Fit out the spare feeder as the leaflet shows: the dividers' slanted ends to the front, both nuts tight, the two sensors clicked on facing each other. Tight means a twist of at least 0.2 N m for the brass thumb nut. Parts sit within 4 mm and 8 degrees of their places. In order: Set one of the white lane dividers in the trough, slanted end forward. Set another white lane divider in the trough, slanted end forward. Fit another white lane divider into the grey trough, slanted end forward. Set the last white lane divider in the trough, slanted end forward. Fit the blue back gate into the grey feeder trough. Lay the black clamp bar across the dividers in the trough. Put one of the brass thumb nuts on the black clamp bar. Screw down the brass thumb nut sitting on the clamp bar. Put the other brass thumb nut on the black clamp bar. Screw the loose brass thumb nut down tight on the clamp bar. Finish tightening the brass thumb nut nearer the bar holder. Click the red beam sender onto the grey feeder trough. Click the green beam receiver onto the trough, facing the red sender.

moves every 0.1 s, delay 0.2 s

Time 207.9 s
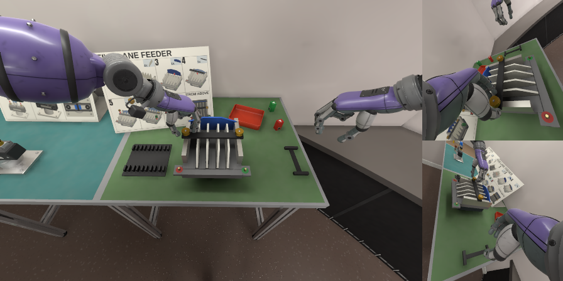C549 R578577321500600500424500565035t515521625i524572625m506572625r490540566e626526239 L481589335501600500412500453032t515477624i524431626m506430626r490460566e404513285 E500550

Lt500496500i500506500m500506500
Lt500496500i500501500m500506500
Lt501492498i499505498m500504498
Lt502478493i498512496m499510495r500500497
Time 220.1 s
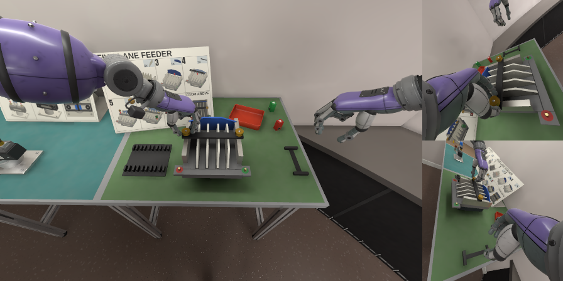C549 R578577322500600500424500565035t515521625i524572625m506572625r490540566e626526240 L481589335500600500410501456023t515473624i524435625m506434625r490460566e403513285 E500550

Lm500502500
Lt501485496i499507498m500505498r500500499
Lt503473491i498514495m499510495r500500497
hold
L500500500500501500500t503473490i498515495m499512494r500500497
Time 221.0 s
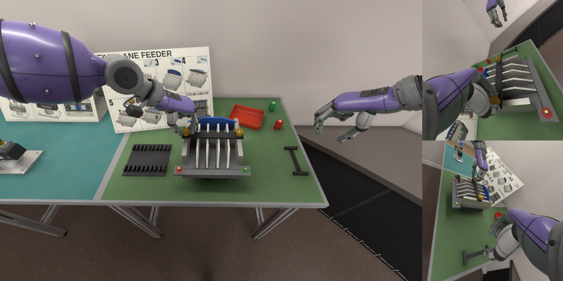C549 R578577322500600500424500565035t515521625i524572625m506572625r490540566e626526240 L481589335500600500407500463017t516470624i524438625m505439624r490460562e403515285 E500550

L500500499500520500500t500471488i497518493m500512495
L500500499500520500500t499467486i497520492m500513494r500499497
L500500499500520500500t498464483i497522491m500514493
L499500499500519501500t496465483e511504508
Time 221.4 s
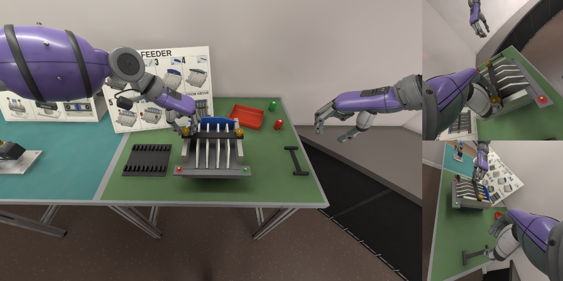C549 R578577321500600500424500565035t515521625i524572625m506572625r490540566e626526239 L481589335501600500400501491016t521470624i524437626m505440624r490460558e404521287 E500550

L500500499500520501500t494466484i496522491r500499499
L500500498500520500500t492467484
L500499498500520500500
L499499500500520501500t490467484r499499499
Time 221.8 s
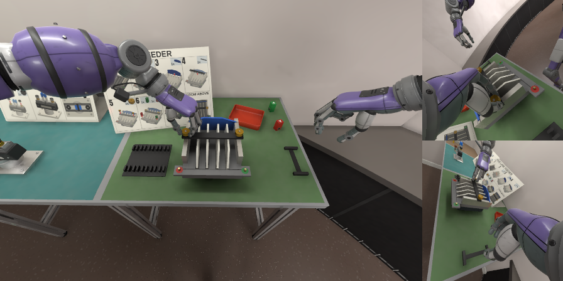C549 R578577322500600500424500565035t515521625i524572625m506572625r490540566e626525239 L481590335500600500402500520014t524468623i524438625m505440624r490458556e409525290 E500550

L499500501500519501500
L499500500500519500500t488467484e516501509
L499500500500520500500
L499500500500520501500t486467484
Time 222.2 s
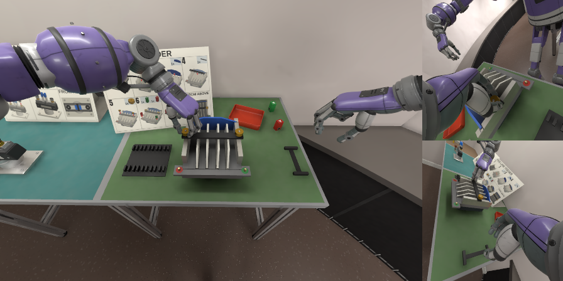C549 R578577322500600500424500565035t515521625i524572625m506572625r490540566e626525239 L481589335500600500412500547014t524468623i523437626m505441624r489457555e414528294 E500550

L500499502501519501500
L501500503501520500500t486469484i498519492m501517491
L501500503501520500500
L503499505501519500500t499469484i498514494m499518491e523498508
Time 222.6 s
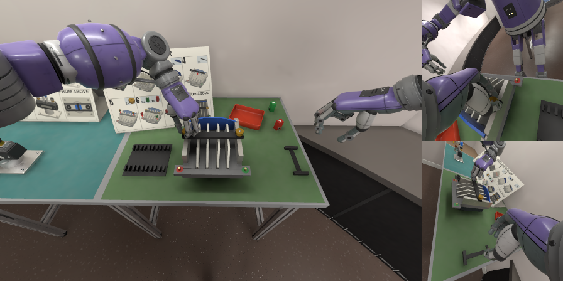C549 R578577322500600500424500565035t515521625i524572625m506572625r490540566e626526240 L480589335500600499429500571011t522465623i523442624m505437625r489457555e422529298 E500550

L505499506501512500500
hold
L507498505t499473487i498511496m499522491
hold
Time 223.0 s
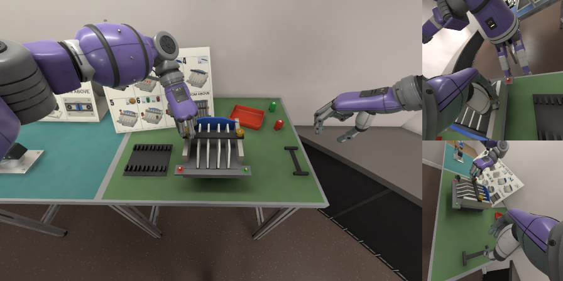C549 R578577322500600500424500565035t515521625i524572625m506572625r490540566e626526240 L479590335500600499447501585003t522459621i523448622m506435625r489457555e429530301 E500550

Lm499521491
Lt496489494i498507496m499514493r501501502
Lt492507502i499496500m499502498r501501505
Lt490523505i501487501m501493500r501502509
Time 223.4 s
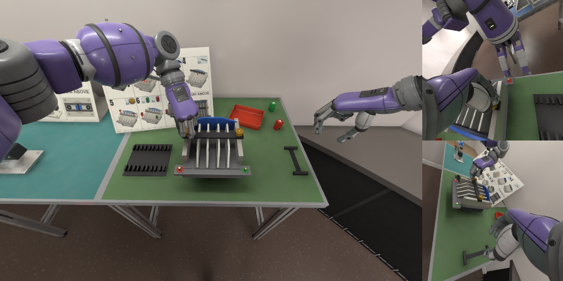C549 R578577322500600500424500565035t515521625i524572625m506572625r490540566e626526240 L480590335500600499448501585000t525452619i524445624m506437626r489457555e429529301 E500550

Lt490525506i501486501m499492500r500502508
Lt487530506i500489501m500492500r500501505
Lt486533506m500496500r500500503
Lt484536505m500499500
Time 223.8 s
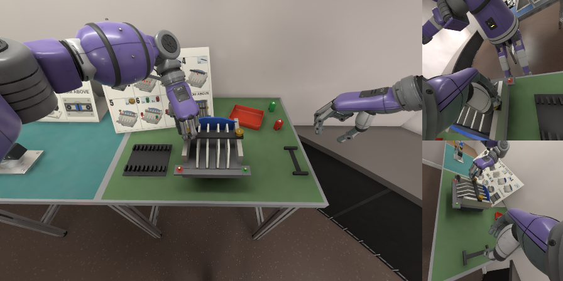C549 R578577322500600500424500565035t515521625i524572625m506572625r490540566e626526240 L480589335500600499447501585009t528456619i525432625m506431625r490460564e429529301 E500550

Lt482539504r500500501
Lt480542504m500501500
Lt491508500
Lt502488501
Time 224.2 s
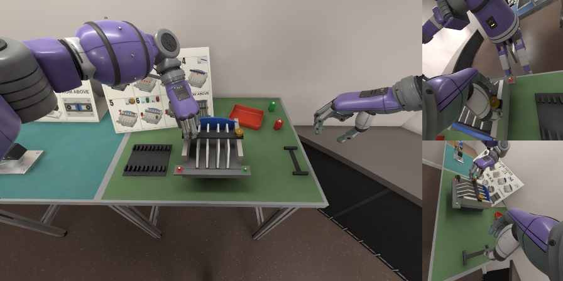C549 R578577322500600500424500565035t515521625i524572625m506572625r490540566e626526240 L480589335500600500447500585038t517481624i524429626m506428625r490459566e429529301 E500550

Lt506482501
Lt506486500
hold
L500500500500499500500
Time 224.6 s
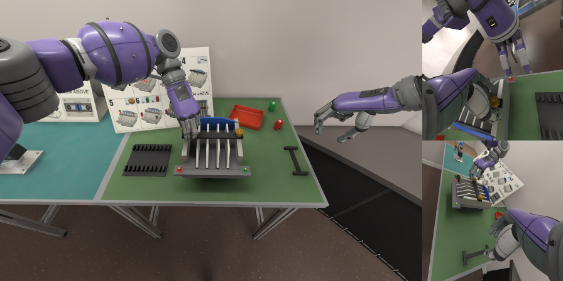C549 R578577322500600500424500565035t515521625i524572625m506572625r490540566e626526240 L481589336500600500447500585038t513482625i524429626m506429625r490459566e430529301 E500550

L500499500500494500500
L500497500500486500500
L500496500500470500500e471495489
L500496500500454500500e457490481
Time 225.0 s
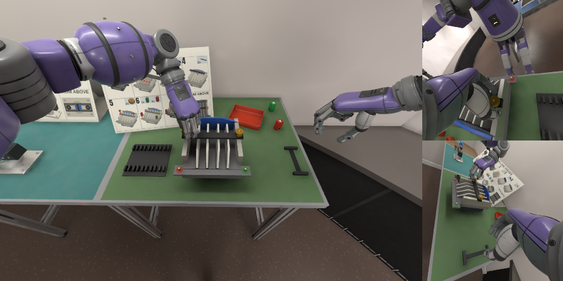C549 R578577322500600500424500565035t515521625i524572625m506572625r490540566e626526240 L481589336500600500443500582034t515477624i524429626m506429625r490459566e428529300 E500550

L499497500500446500500e453489476
L499499499500446499500
L500500500500450498500e467484477
L500502500500454499500
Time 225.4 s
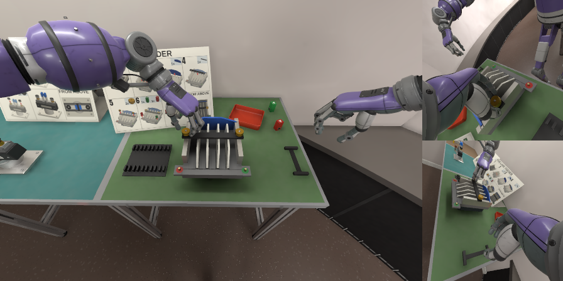C549 R578577322500600500424500565035t515521625i524572625m506572625r490540566e626526240 L481588336499600500403499526033t515477624i524429626m506429625r490459566e413526293 E500550

L500503500500463499500
L501502500501477499500e496480493
L501503499501490499500t500496500i500505500m500504500
Lt500495500i500506500m500505500
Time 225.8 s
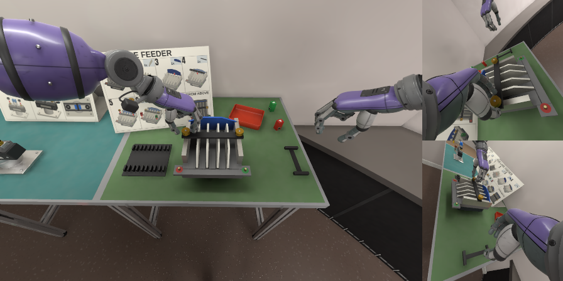C549 R578576321500600500424500565035t515521625i524572625m506572625r490540566e626526239 L481588335500600500406500465033t515477624i524429626m506429625r490459566e403517285 E500550

Li500506500m500505500
Lt500495500i500506500m500505500
Lt500495500i500506500m500505500
Lt500500499i500506500m500505500
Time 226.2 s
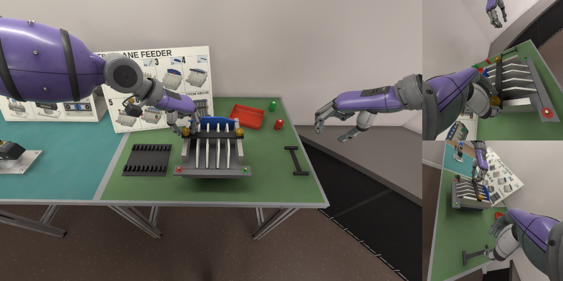C549 R578576321500600500424500565035t515521625i524572625m506572625r490540566e626526239 L481589335501600501408501460025t515474625i524435626m506434625r490459566e403514285 E500550

Lt500501499i499501499m500505500
Lt500493498i499505498m500502499
L499500500t502476494i498511496m500508496r500500498
Lt503468489i497516495m499511494r500500497
L499500500500503500500m499512494
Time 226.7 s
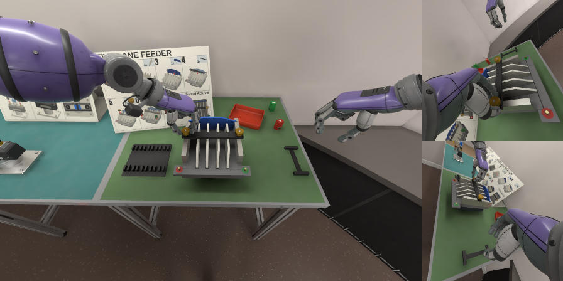C549 R578576321500600500424500565035t515521625i524572625m506572625r490540566e626526239 L481589335501600501408501461020t515474624i524438626m506439626r490459566e403514285 E500550

L500500500500510501500t503472489i497517494r500500497
L500500500500516501500r500500497
L500500500500519500500t502473490
L500500500500520500500t501469488i496519493m500513494r500500497
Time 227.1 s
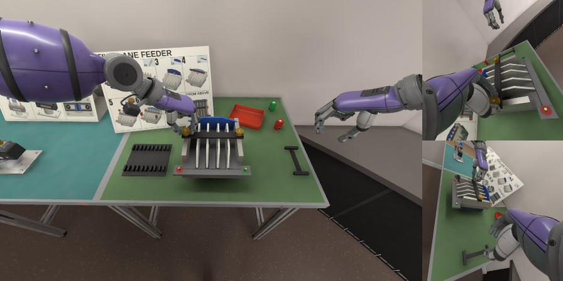C549 R578576321500600500424500565035t515521625i524572625m506572625r490540566e626526239 L481589335500600501407501464017t515470624i524438626m506439625r490459563e403516285 E500550

L500500499500520500500t499466485i496522491m500514493e508509507
L500500499500520500500t498463482i495524490m500515492r500499497
L500500499500520500500r500499497
L500500498499520500500
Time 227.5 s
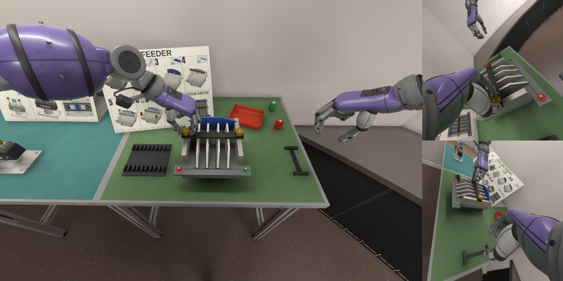C549 R578577321500600500424500565035t515521625i524572625m506572625r490540566e626526239 L481589335500600501400500495016t521469624i525437626m505440624r490459559e405522288 E500550

L500500498500520500500t497464483m500514493r500499498
L500500500500519501500t496465484i499524490
L500500500500520501500t495466484r499499499e516501509
L499500500500520500500t494464483i498525490
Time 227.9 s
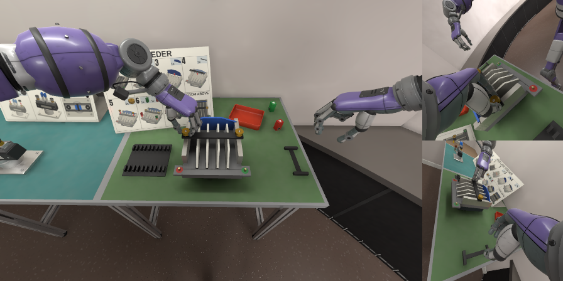C549 R578577322500600500424500565035t515521625i524572625m506572625r490540566e626526240 L481589335501600500403501524016t520469624i521437626m506439624r490458556e410527291 E500550

L499500500500519500500t492464482i494521491
L500500500500519501500t491465483m500515493
L500500499500520501500
L500500499500520500500t488466483i495523490m501515492
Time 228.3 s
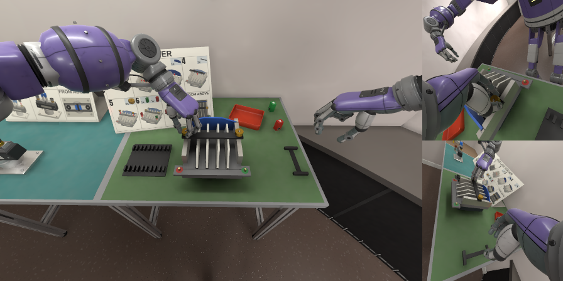C549 R578577322500600500424500565035t515521625i524572625m506572625r490540566e626526240 L481589336501600500414501551013t523467624i526438626m505440624r489457556e417528295 E500550

L500500502501520500500e519499508
L501500503501520500500t487467483i496519492m501518490
L502499504501519500500t486468484i496515494m500520490
L504499505501516500500t487470485i497511496m498522489
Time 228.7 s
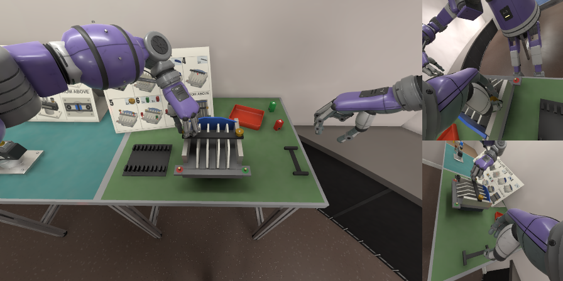C549 R578577322500600500424500565035t515521625i524572625m506572625r490540566e626526240 L480589335500600499433501574010t523465623i525443624m505437625r489457556e424529299 E500550

Lt500470484i497511494m497520490
hold
hold
Lt499483493i499507498m499514495
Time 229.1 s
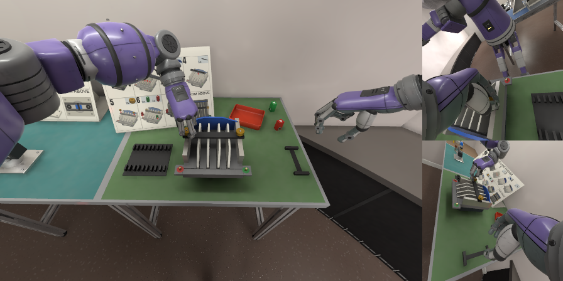C549 R578576321500600500424500565035t515521625i524572625m506572625r490540566e626526240 L479589334500600499451501587003t519461622i522450622m501435626r489457556e430530301 E500550

Lt499498500i500502500m495503499
Lt499502501i501500500m495499500
Lt498502500i500499499m497499499
L509499504501500499500t498503499i500499499m499499499
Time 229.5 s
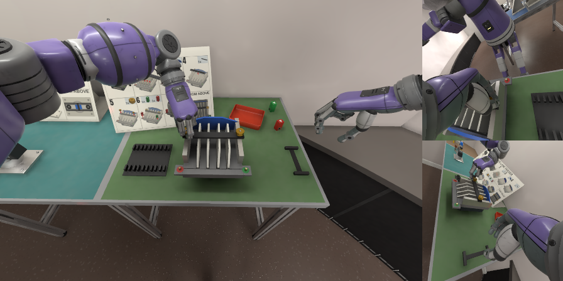C549 R578576322500600500424500565035t515521625i524572625m506572625r490540566e626526240 L479589335499600499451501587003t521460622i522449623m506434626r489457556e430529301 E500550

Lt498503500i500498500m499499500
Lt496511501i501489501m500495499r500501503
Lt493516502i501484501m501492499r501502506
Lt491518501i500483501m502495499r501502508
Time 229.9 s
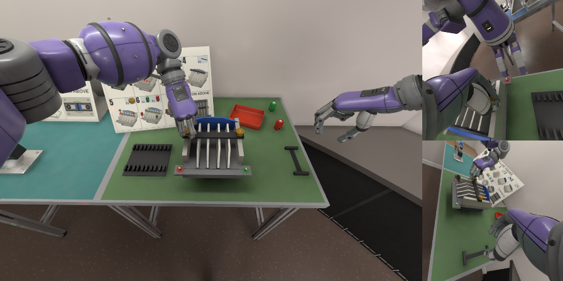C549 R578577321500600500424500565035t515521625i524572625m506572625r490540566e626526240 L480589335500600499452501588011t522463622i523444623m503431626r489457556e431529301 E500550

Lt492514501i499488501m502500500
L499500500t498503501i499497501m502503500r500500504
Lt501497500i500502500r500500503
Lt502495500i500503500
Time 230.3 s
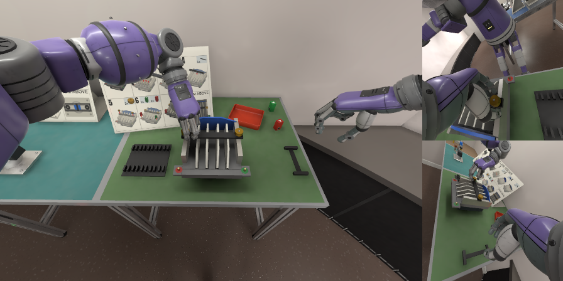C549 R578577321500600500424500565035t515521625i524572625m506572625r490540566e626526239 L481589335500600500452500587041t514482624i524426625m505425625r490460563e431529301 E500550

Li500502500
hold
hold
hold
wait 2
